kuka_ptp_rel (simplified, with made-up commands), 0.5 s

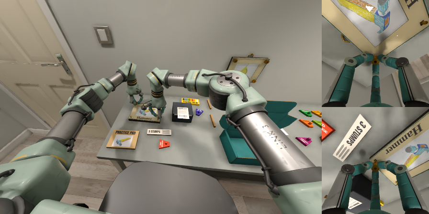R joints 99 -10 -109 59 -99 92 -164, 537 109 59, 0 0 -100, 92 38 0, 14, tips 0 -16 146, 13 7 146, -13 8 145. L joints 79 27 -68 51 -148 119 153, 650 289 40, 1 0 -100, -99 14 -1, 14, tips 0 15 146, 14 -5 146, -14 -7 146. Torso joints 263. Base. Camera 109 17 524, 73 13 -67, 17 -98 0

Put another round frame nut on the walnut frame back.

R: PTP_REL {A1 -1.13, A2 -0.19, A3 -0.36, A4 -0.08, A5 -0.43, A6 -0.97, A7 0.65}
R: GRIP(0.0)
L: GRIP(0.0)
L: SET_middle({middle_x -1.0, middle_y -0.8, middle_z 1.6})
